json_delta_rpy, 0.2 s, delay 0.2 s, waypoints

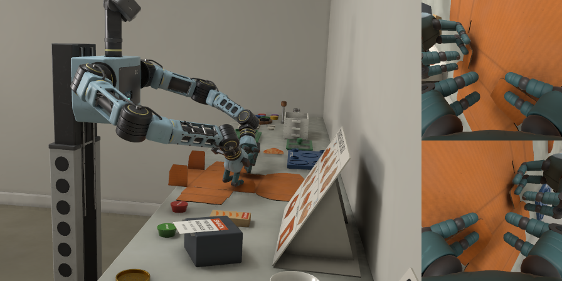R 553 -48 38, 12 69 -72, 36 64 68, 37, tips 18 -27 111, 19 27 111, -19 27 111, -19 -29 113. L 553 40 37, 11 -69 -72, -36 64 -67, 36, tips 19 26 110, 19 -27 111, -19 -27 111, -19 29 113. Base. Camera 856 -1765 502, -23 95 -19, 97 24 2

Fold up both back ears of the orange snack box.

{"right": {"position": {"x": 0.2, "y": 3.6, "z": -12.5}, "rotation": {"roll": 1.3, "pitch": -0.5, "yaw": -0.2}, "thumb": {"thumb_x": 0.0, "thumb_y": 0.0, "thumb_z": -0.1}, "index": {"index_x": 0.0, "index_y": 0.1, "index_z": 0.2}, "middle": {"middle_x": 0.0, "middle_y": 0.1, "middle_z": 0.2}, "ring": {"ring_x": 0.0, "ring_y": -1.3, "ring_z": -0.6}}, "left": {"position": {"x": 0.2, "y": -3.4, "z": -11.3}, "rotation": {"roll": -1.1, "pitch": -0.3, "yaw": 0.3}, "thumb": {"thumb_x": 0.0, "thumb_y": 1.0, "thumb_z": 0.0}, "index": {"index_x": 0.0, "index_y": -0.1, "index_z": 0.0}, "middle": {"middle_x": 0.0, "middle_y": -0.1, "middle_z": 0.0}, "ring": {"ring_x": 0.0, "ring_y": 1.8, "ring_z": 0.4}}, "base": {"forward": 0.1, "left": 0.6, "turn_left": 0.0}}
